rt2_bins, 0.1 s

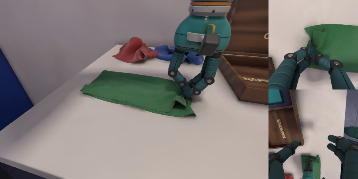R 410 -241 180, 1 0 -100, -100 8 -1, 70, tips 0 -44 146, 12 43 146, -12 42 147. L 460 -33 29, 0 0 -100, 7 100 0, 0, tips 0 -1 142, 12 -3 147, -12 6 142. Base. Head 14 34. Camera 194 22 194, 80 20 -57, 25 -97 0

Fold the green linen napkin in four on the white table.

0 128 128 128 128 128 128 114 128 128 128 128 128 128 128 128 128 128 128 131 128 128 128 255 128 128 128 128 128 128 128 128 128 128 128 128 128 128
